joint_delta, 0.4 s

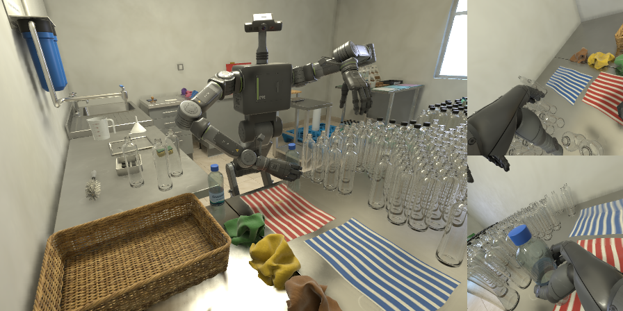R joints 67 50 -111 97 26 19 109, 401 -60 129, -31 85 -42, 94 34 0, 50, tips 13 14 124, 21 78 125, 4 80 126, -13 80 121, -27 75 109. L joints 112 37 -97 102 79 -69 54, 516 100 393, 0 0 -100, -97 25 0, 96, tips 15 12 123, 21 -106 124, 4 -106 125, -13 -107 122, -28 -104 102. Torso joints 369. Base. Camera 1234 -654 604, -87 33 -38, 37 93 -4

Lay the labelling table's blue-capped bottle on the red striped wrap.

R639505408568460391538485t505524496i500488498m501491498r501497500l500500500 L500501500501500500501500 B500500500
